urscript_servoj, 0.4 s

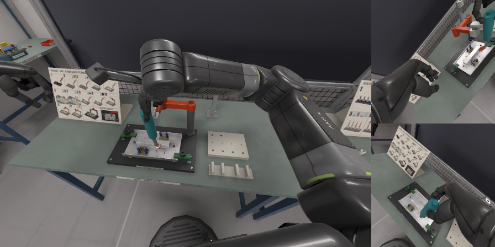R joints 91 16 -71 116 60 -97 92, 395 64 325, -1 23 -97, 100 9 1, 26, tips 15 27 124, 23 67 125, 7 69 125, -10 43 56, -22 42 51. L joints 70 64 -31 98 90 -94 -6, 452 359 371, 0 0 -100, -82 57 0, 12, tips 15 -33 125, 24 -60 126, 6 -61 125, -10 -40 66, -22 -39 60. Torso joints 374. Base. Head -9 47. Camera 72 -9 616, 67 -11 -73, -15 -99 0
servoj([1.5934, 0.2743, -1.2325, 2.0222, 1.0541, -1.6886, 1.6143]) # right
rq_move(187) # right
set_thumb([0.015, 0.027, 0.124]) # right
set_index([0.023, 0.067, 0.125]) # right
set_middle([0.007, 0.069, 0.125]) # right
set_ring([-0.010, 0.043, 0.056]) # right
set_little([-0.022, 0.042, 0.051]) # right
servoj([1.2217, 1.1205, -0.5413, 1.7020, 1.5676, -1.6464, -0.1097]) # left
rq_move(222) # left
set_thumb([0.015, -0.033, 0.125]) # left
set_index([0.024, -0.060, 0.126]) # left
set_middle([0.006, -0.061, 0.125]) # left
set_ring([-0.010, -0.040, 0.066]) # left
set_little([-0.022, -0.039, 0.060]) # left
set_torso([0.374])
set_base([0.000, 0.000, 0.0000])
set_head([-0.1554, 0.8194])

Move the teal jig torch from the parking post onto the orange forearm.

servoj([1.5764, 0.2767, -1.2501, 2.0331, 1.0286, -1.6833, 1.6251]) # right
rq_move(226) # right
set_thumb([0.019, 0.059, 0.111]) # right
set_index([0.021, 0.049, 0.119]) # right
set_middle([0.005, 0.052, 0.118]) # right
set_ring([-0.010, 0.043, 0.055]) # right
set_little([-0.021, 0.041, 0.051]) # right
set_little([-0.021, -0.039, 0.059]) # left
set_base([0.000, 0.000, 0.0004])
